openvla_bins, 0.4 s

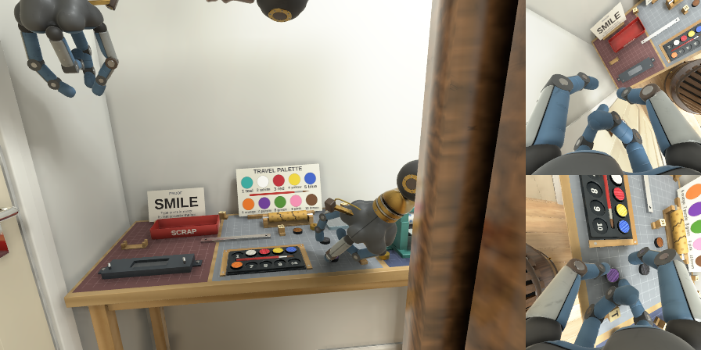R 181 195 712, -41 65 64, 70 -22 68, 29, tips 0 -22 179, 50 0 179, 0 27 178, 26 0 113. L -360 -176 570, -5 80 59, 96 -12 24, 30, tips 0 22 179, 50 0 179, 0 -27 179, 26 0 114. Camera 402, -6 -97 -25

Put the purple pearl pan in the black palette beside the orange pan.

128 129 128 128 128 128 28 128 132 127 128 128 128 128 125 127 128 128 128 128 128 128 128 128 128 38 128 128 128 128 128 128 128 128 128 128 128 128
